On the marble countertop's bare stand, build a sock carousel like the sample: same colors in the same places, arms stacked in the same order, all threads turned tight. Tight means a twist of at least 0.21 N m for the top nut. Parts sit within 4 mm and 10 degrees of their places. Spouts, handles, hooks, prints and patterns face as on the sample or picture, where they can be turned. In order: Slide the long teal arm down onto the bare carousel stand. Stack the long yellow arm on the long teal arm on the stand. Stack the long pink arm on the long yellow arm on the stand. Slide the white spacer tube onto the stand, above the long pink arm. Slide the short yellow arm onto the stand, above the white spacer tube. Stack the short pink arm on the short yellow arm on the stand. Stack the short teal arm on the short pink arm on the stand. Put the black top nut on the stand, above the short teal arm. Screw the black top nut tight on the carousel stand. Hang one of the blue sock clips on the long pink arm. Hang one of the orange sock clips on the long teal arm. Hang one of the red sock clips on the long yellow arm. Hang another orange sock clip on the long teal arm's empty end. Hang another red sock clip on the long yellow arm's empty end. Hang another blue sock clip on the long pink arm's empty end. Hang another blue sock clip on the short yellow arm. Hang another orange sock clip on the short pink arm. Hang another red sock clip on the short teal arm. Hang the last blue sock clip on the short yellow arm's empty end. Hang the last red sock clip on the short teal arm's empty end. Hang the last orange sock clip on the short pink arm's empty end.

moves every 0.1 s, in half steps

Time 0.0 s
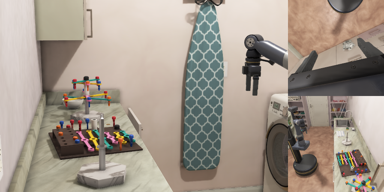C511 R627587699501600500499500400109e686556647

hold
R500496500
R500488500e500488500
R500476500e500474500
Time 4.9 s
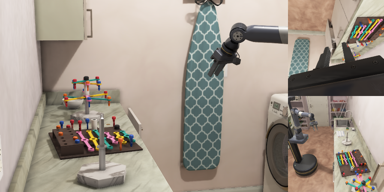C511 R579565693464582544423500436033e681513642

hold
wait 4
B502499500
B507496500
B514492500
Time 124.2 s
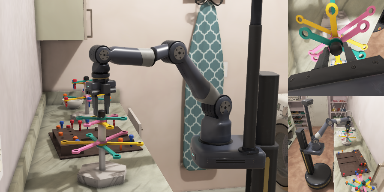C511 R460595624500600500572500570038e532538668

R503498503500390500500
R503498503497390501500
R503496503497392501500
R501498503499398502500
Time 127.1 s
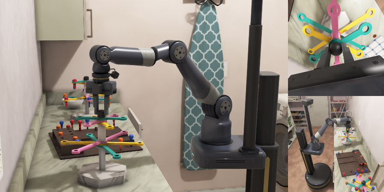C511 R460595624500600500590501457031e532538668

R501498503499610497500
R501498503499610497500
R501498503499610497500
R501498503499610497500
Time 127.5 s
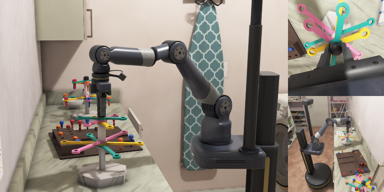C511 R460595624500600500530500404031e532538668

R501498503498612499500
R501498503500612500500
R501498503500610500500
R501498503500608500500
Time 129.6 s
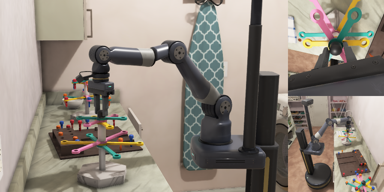C511 R460595624500600500432500573038e532538668

R501498503500432500500
R501498503500400500500
R504498502497392501500
R504498502497390501500
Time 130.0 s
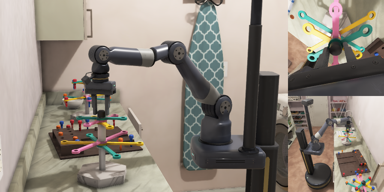C511 R460595624501600500401501517038e532538668

R503498503499390502500
R501498503499390502500
R501498503500388500500
R503498503500390500500
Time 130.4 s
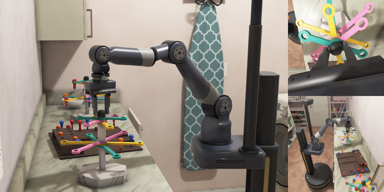C511 R460595624500600500422500437038e532538668

R503498503499392502500
R503498503499392502500
R502498501500392500500
R502498501500392500500
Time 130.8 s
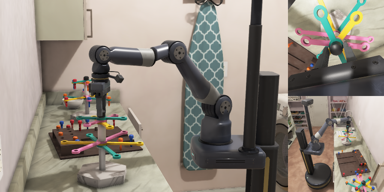C511 R460595624500600500494500400038e532538668

R503498503497390501500
R503498503497390501500
R503498503499390502500
R502498501502390501500
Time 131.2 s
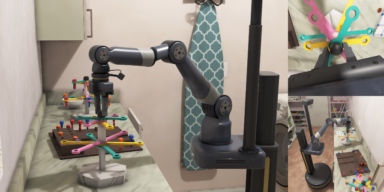C511 R460595624500600499570499428038e532538668

R501498503500390500500
R501498503499390502500
R503498503499390502500
R504498502499390502500
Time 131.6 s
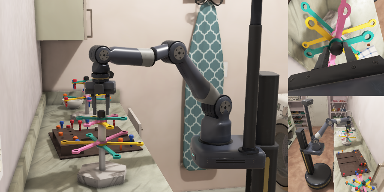C511 R460595624500600500600500504038e532538668

R502498501500390500500
R503496503500392500500
R503498503497390501500
R503498503497388501500
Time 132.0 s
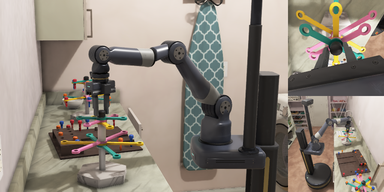C511 R460595624501600500564500577038e532538668

R501498503499392502500
R501498503499390502500
R503498503499390502500
R503498503499416502500
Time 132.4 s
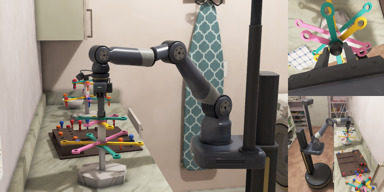C511 R460595624500600500486500599038e532538668

R502498501500460500500
R502498501
hold
hold
R503498503500500500461
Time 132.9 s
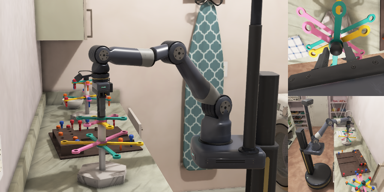C511 R460595624501600500469500595038e532538668

hold
hold
hold
hold
hold
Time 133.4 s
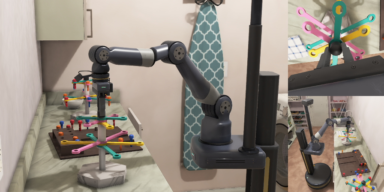C511 R460595624501600500469500595030e532538668

R501498503500526500500
R501498503500570500500
R501498503500600500500
R501498503500610500500
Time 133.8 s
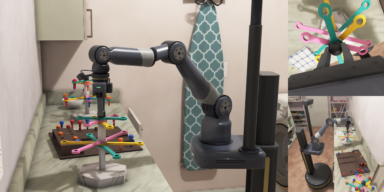C511 R460595624501600500513500599030e532538668

R501498503500608500500
R501498503501610498500
R501498503501610498500
R501498503501610498500
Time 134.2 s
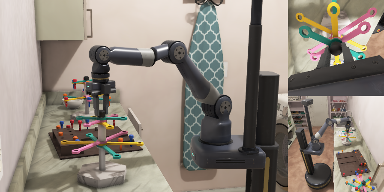C511 R460595624500600499582500557030e532538668

R501498503501610498500
R501498503501612498500
R501498503501612498500
R501498503502610496500
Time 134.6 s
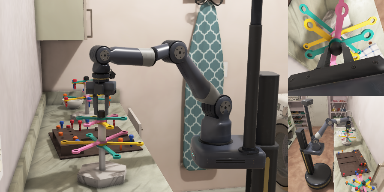C511 R460595624499600500597500477030e532538668

R501498503502610496500
R501498503499608497500
R501498503498608499500
R501498503498610499500
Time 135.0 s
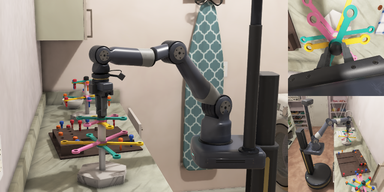C511 R460595624500600500549500413030e532538668

R501498503498610499500
R501498503498612499500
R501498503498610499500
R501498503501612498500
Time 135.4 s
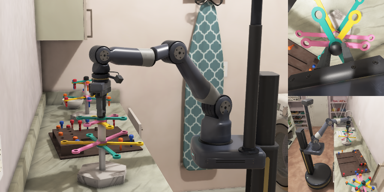C511 R460595624500600500468500405030e532538668

R501498503501612498500
R501498503500608500500
R501498503500610500500
R501498503501610498500
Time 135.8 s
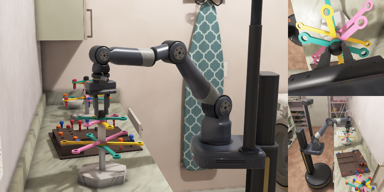C511 R460595624500600500408500460030e532538668

R501498503501612498500
R501498503501610498500
R501498503501610498500
R501498503501610498500
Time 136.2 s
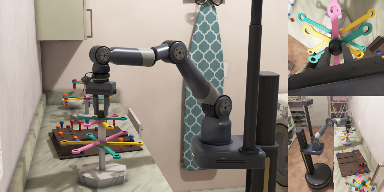C511 R460595624500600500409500542030e532538668

R503498503501586498500
R503498503501540498500
hold
hold
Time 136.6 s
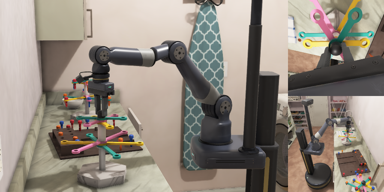C511 R460595624500600500432500573030e532538668

R501498503498500499510
R501498503498500499508
hold
hold
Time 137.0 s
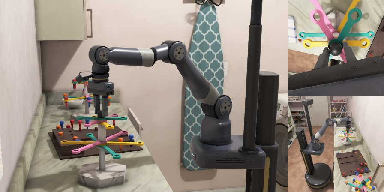C511 R460595624500600500432501573038e532538668

R504498502500492500500
R503498503500454500500
R503498503499414502500
R501498503499394502500
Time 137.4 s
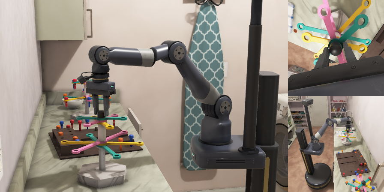C511 R460595624500600500411500546038e532538668

R504498502499390502500
R504498502500388500500
R503498503500388500500
R501498503499390502500
